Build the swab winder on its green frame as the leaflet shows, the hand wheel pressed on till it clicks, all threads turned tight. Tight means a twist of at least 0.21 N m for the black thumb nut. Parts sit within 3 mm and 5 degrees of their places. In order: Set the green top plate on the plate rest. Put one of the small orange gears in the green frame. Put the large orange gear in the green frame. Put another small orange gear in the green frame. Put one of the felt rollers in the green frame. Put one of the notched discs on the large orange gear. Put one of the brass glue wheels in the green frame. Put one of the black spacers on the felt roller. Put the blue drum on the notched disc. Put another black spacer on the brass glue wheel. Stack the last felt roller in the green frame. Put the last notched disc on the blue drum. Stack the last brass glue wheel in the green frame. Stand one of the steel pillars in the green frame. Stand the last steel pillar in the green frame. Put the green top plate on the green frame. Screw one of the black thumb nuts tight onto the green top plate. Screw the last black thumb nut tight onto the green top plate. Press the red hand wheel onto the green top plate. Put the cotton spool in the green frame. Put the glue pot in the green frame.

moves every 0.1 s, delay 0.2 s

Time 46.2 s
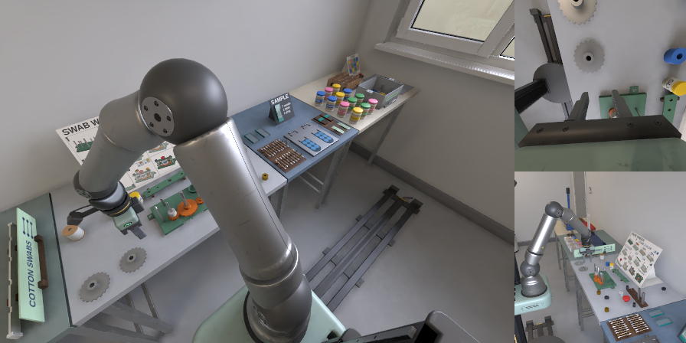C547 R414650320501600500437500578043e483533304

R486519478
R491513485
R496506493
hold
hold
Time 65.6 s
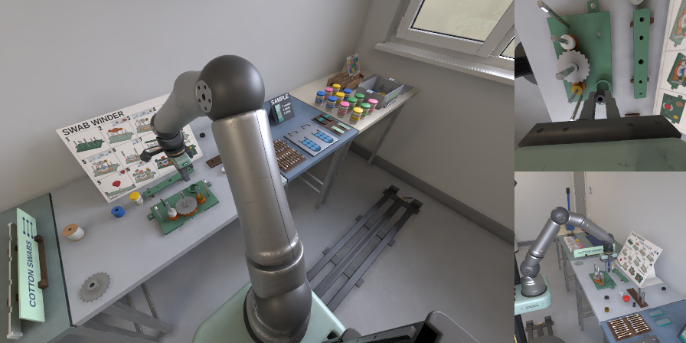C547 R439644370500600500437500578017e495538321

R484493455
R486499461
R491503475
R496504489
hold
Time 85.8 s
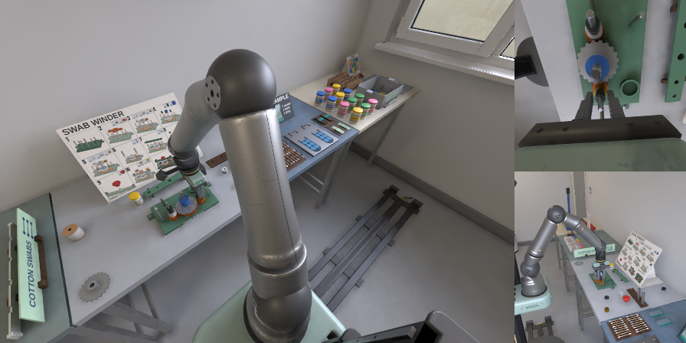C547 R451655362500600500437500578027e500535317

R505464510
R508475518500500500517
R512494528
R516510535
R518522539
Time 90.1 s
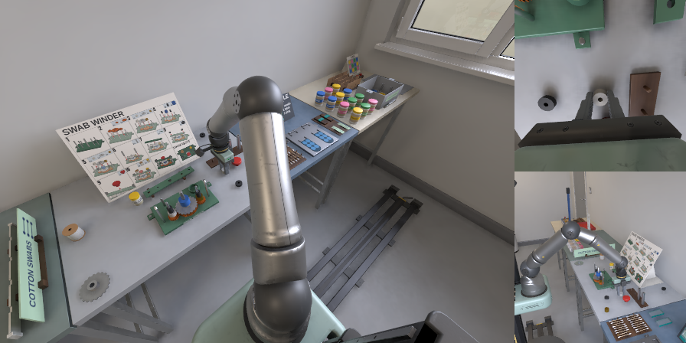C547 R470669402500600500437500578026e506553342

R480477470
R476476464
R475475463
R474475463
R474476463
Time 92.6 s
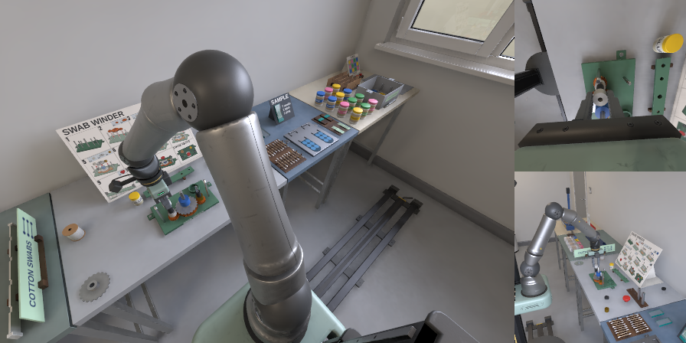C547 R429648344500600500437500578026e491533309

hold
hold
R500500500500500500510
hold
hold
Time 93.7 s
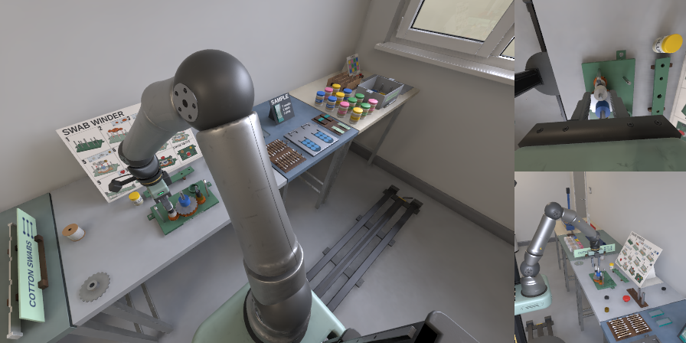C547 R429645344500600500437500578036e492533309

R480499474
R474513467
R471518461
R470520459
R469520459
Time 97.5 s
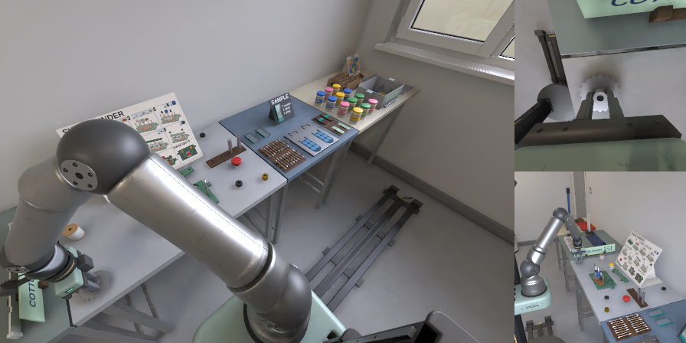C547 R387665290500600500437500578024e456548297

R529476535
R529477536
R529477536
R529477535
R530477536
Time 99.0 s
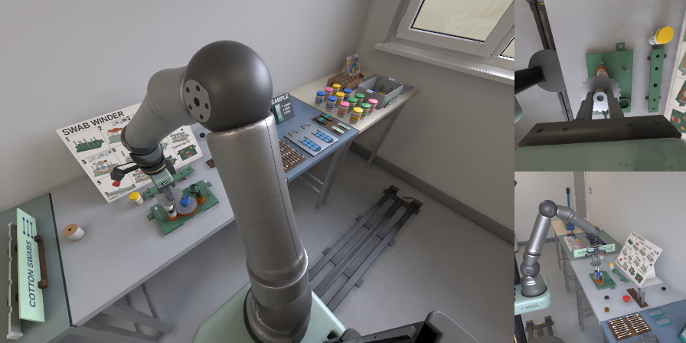C547 R435637348500600500437500578024e497529304

hold
hold
hold
R500504499
R500508499
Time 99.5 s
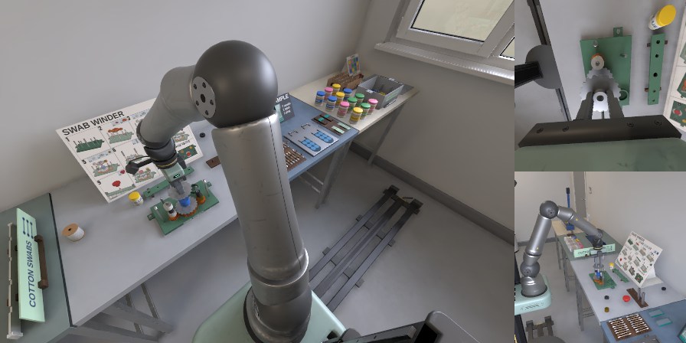C547 R440639353500600500437500578024e499530306

R500511500
R500512500
R500513500
R500514500
R500515500
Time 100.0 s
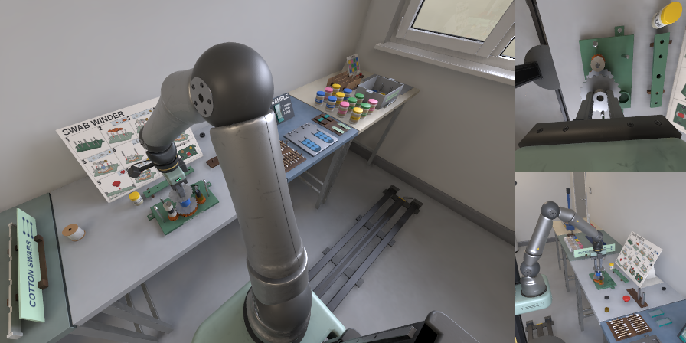C547 R440643353500600500437500578024e497531308

R500515500
R500509500
hold
R500500500
hold
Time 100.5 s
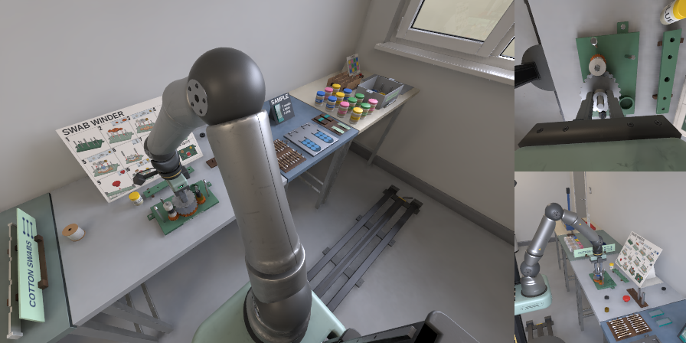C547 R440650353500600500438500578024e495533312

R500500500500500500510
hold
hold
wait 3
R500490500
R500480500
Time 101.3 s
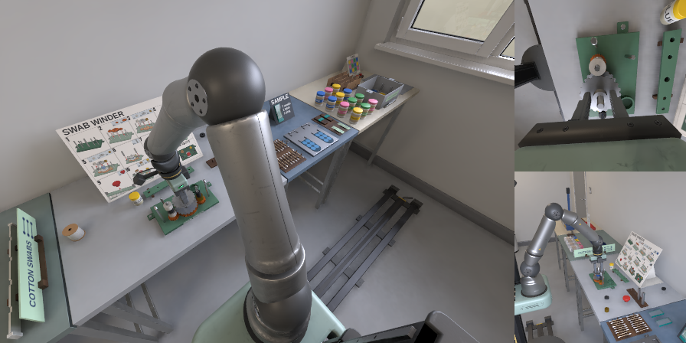C547 R440650353500600500437500578034e495533312

R502470501
R503468503
R508480505
R514496507499500500510
R525506513
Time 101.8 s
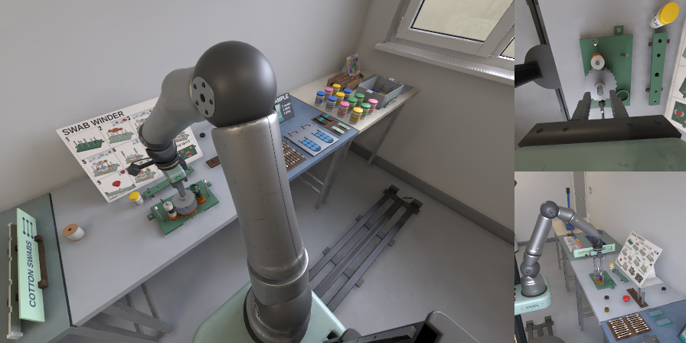C547 R441639354500600500437500578034e499529306

R535508519
R543507523
R545506525
R546508525
R546512524
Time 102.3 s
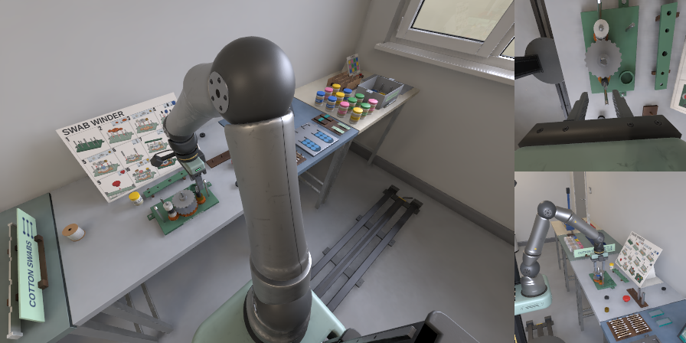C547 R456640362500600499437500578044e505529306

R545514524e516505514
R543516524501500499500e516506516
R543518524
R543518523
R544517523500500500500
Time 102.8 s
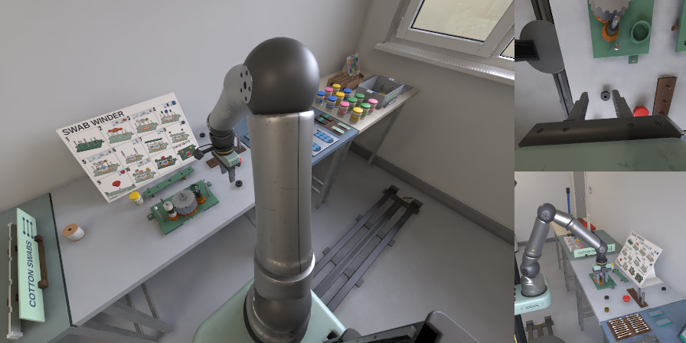C547 R481647375500600500437500578044e513531313

R543517523
R542517523
R540516521
R530512516
R519508511
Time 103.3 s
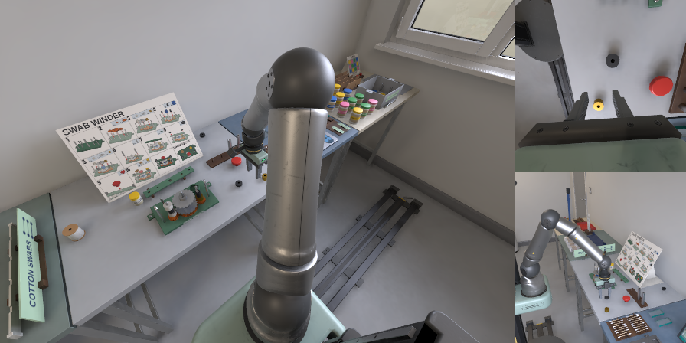C547 R505656388500600499437500578044e522537323

R509504505
R503501502
hold
R500500500
hold
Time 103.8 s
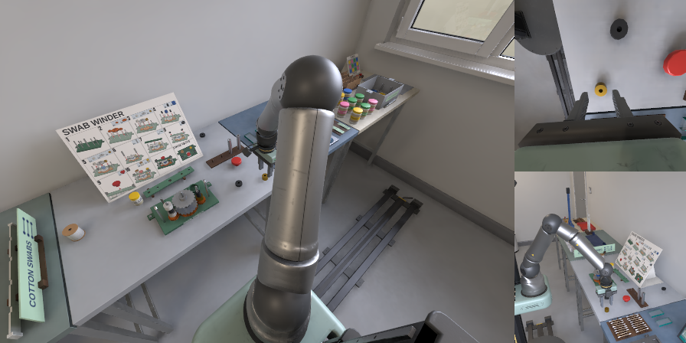C547 R514660393500600500437500578044e526540327

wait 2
R500507500500500500497
R500514501
R500519501
R500518500
R500513499
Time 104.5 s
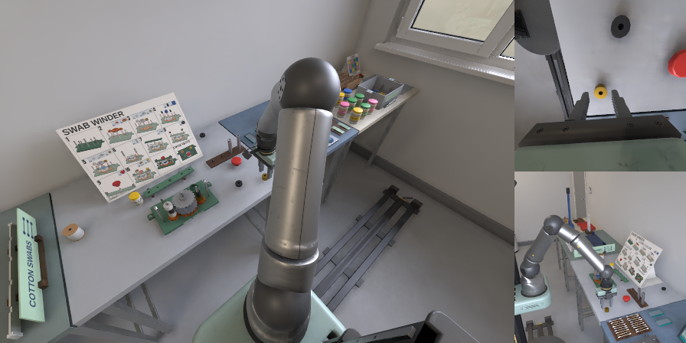C547 R514664393500600500437500578041e526541329

R500506500
hold
hold
R500500500500500500478
hold
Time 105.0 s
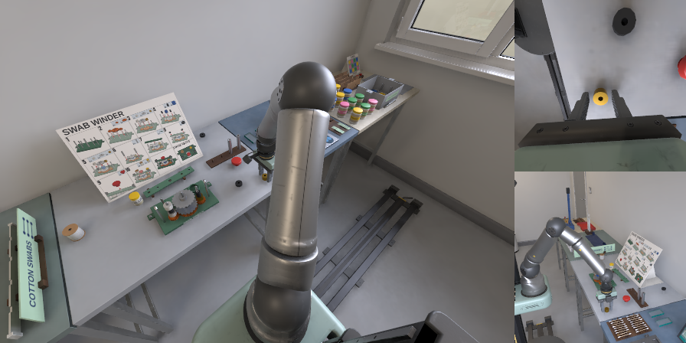C547 R514669393500600500437500578041e526544332

hold
hold
hold
R500500500500500500493
R500500500500500500504
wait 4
R496492498
R491483496
R479478490
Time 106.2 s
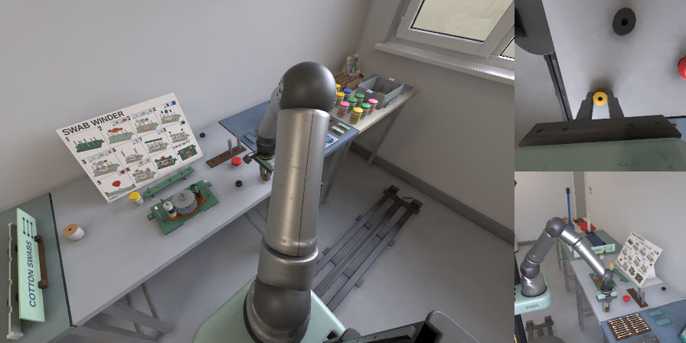C547 R514669393500600500437500578024e526544332

R468478484
R461478481
R460478480
R459478480
R458479479
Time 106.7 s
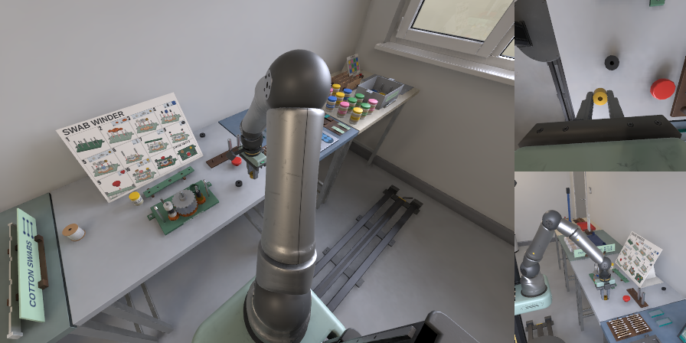C547 R499657386500600500437500578024e520537324

R458479480
R459479480
R459480479
R458481479
R457484479
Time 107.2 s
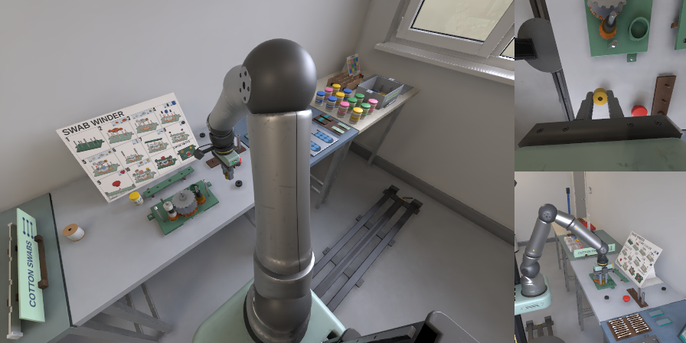C547 R476645374500600500437500578024e512531313

R457488480
R462497481
R468504484
R481508491
R493507497
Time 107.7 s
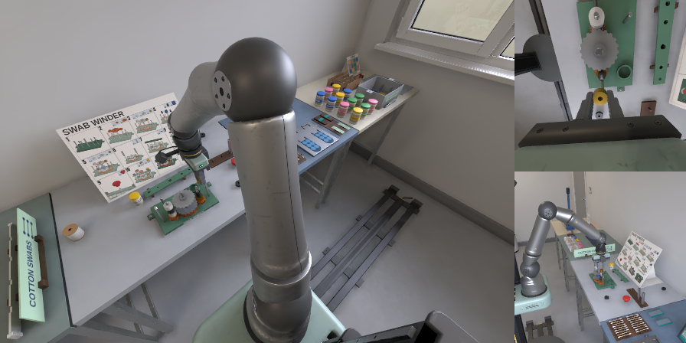C547 R454640363500600500437500578024e505529308

hold
R500501500
hold
hold
R500504500
R500508500
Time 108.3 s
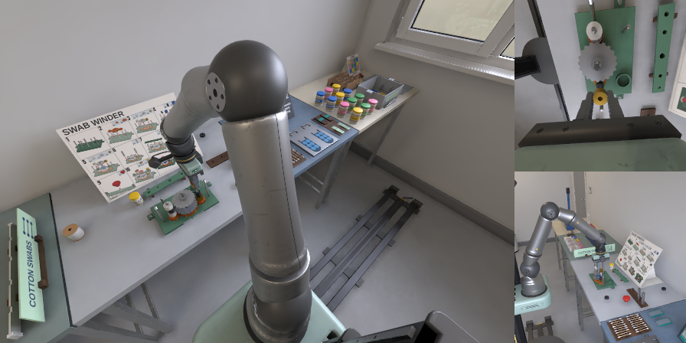C547 R451642362500600500437500578024e502530310

R500511500
R500513500
R500515500
R500516500
R500510500
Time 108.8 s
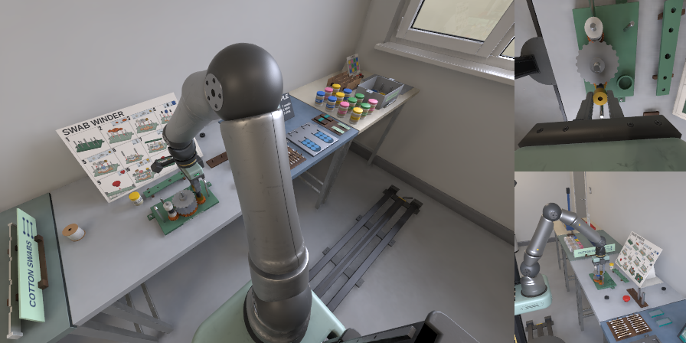C547 R451648362500600500437500578024e501532312

hold
hold
R501500500500500500511
hold
R500500500
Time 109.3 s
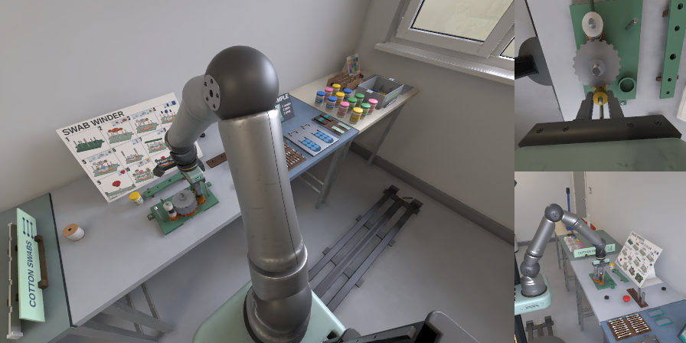C547 R451651362500600500437500578024e500533314

hold
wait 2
R500491500
R500481500
R501469502
R502464506
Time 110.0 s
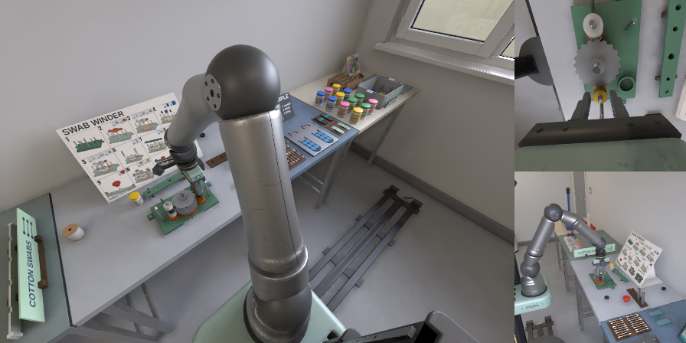C547 R451649362500600500437500578035e500533314

R504473513
R507487522
R511503532
R513512540
R514513545
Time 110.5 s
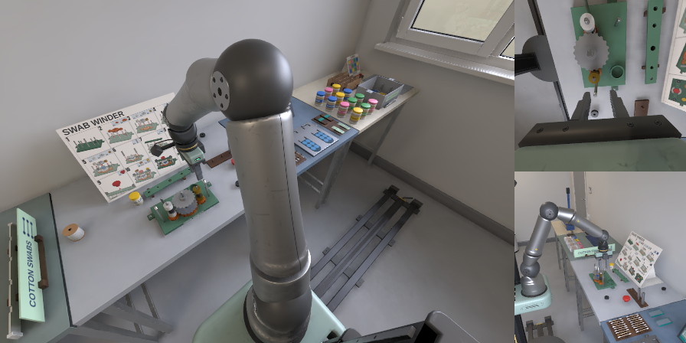C547 R453636369500600500437500578035e504530310

R515508546
R516505546
R515504547
R516503547
R516502547
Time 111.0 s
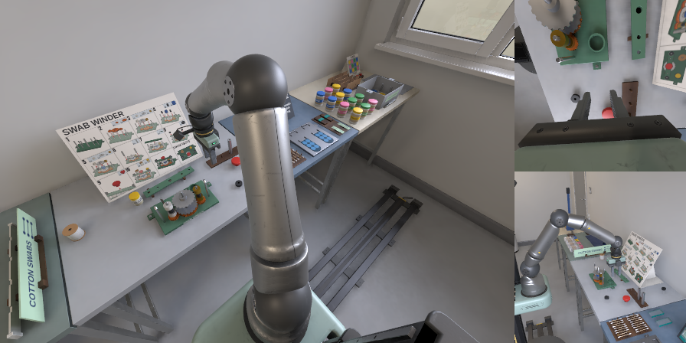C547 R461641394500600499437501578035e505539325

R515502547
R515502547
R515502545
R514502542
R510502532
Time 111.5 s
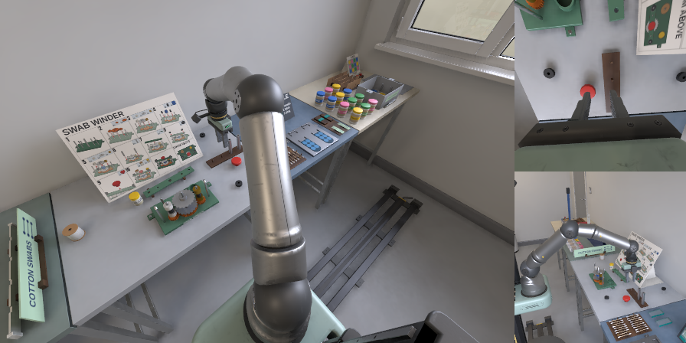C547 R470642420500600499437501578035e506552341

R506501520
R503500509
hold
R500500500
hold
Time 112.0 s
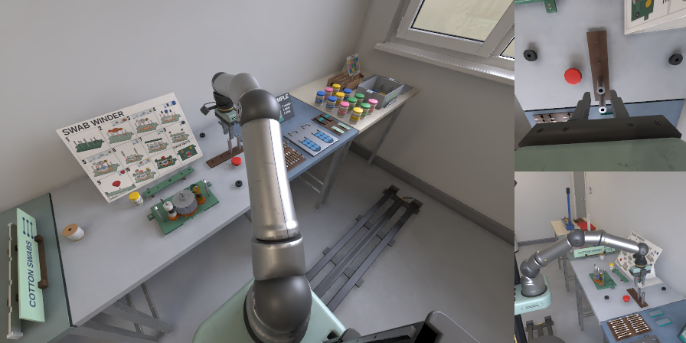C547 R474643432500600500437500578035e506564350

hold
R500506500500500500497
R499513501500500500497
R499519501
R500520500
R500519500
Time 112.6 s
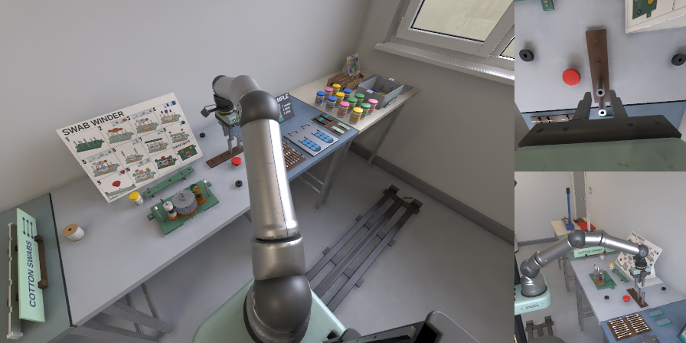C547 R474646432500600500437500578032e506565350

R500517500
R500512500
R500505500
R500501500
hold
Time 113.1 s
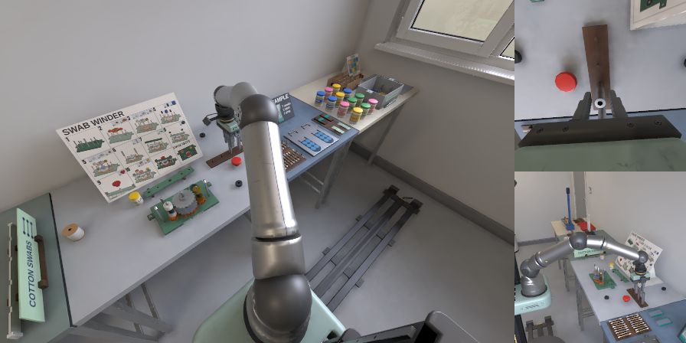C547 R474655432500600500437500578032e505568352

R500500500500500500477
hold
hold
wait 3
R500490500
R500478499
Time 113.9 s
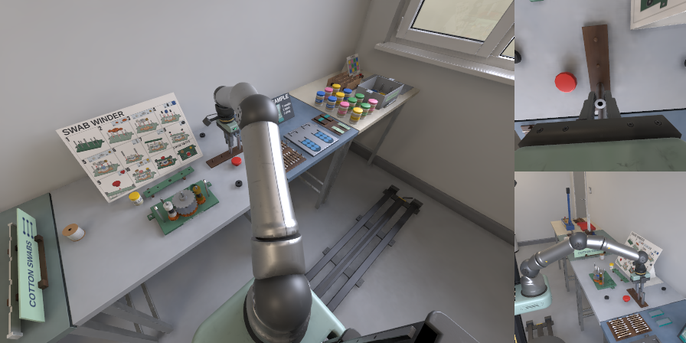C547 R474655432500600500437500578017e505568352

R497464495
R493458488
R486462475
R480474463
R476485456
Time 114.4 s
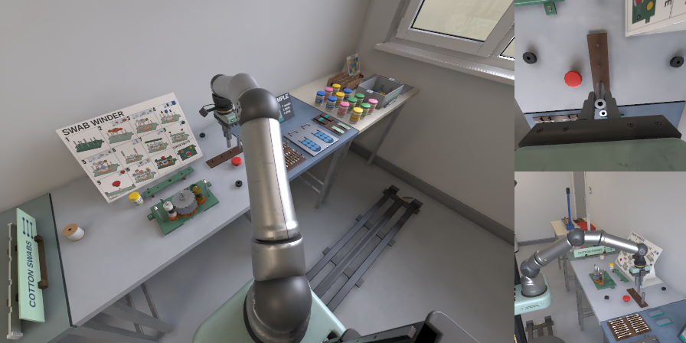C547 R473642430500600500437500578017e505561348

R475492454
R474494453
R474494453
R474495453
R474495453
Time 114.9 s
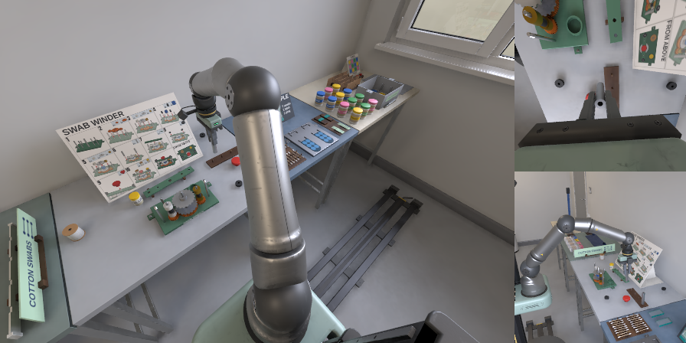C547 R460633407500600500437500578017e503545333

R474495453
R475494453
R475495453
R474495453
R474495453
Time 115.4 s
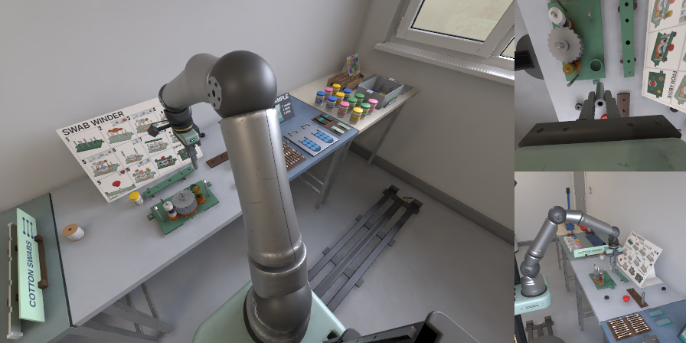C547 R446630381500600500437500578017e500535318

R474494453
R474495453
R475495454
R477497458
R481499464
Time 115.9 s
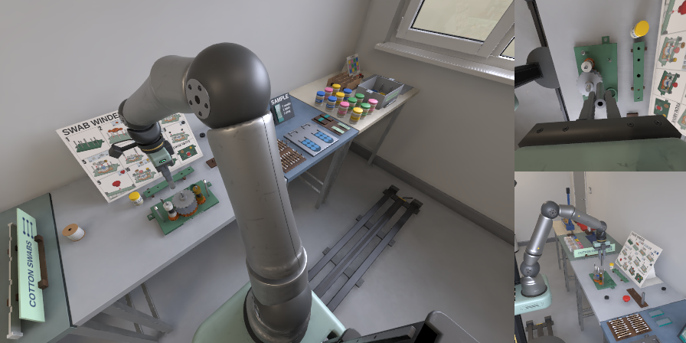C547 R431628355500600500438500578017e496530306

R487502478
R494503490
R498502497
hold
hold
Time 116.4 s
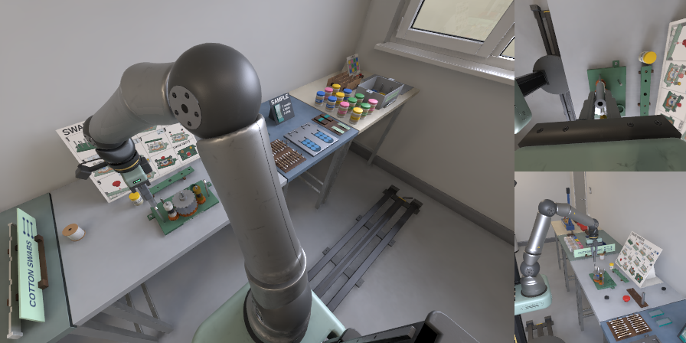C547 R422628339500600500437500578017e494529301

hold
hold
R500504500
R500508500
R500512500
R500516500
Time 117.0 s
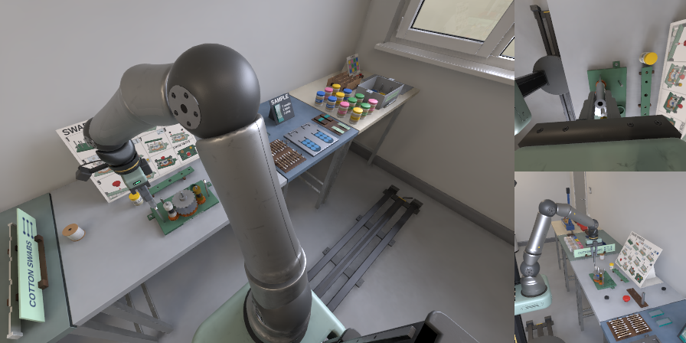C547 R422629339500600500437500578017e493529301

R500525500
R501535500
R501548501
R500537500
R500528500
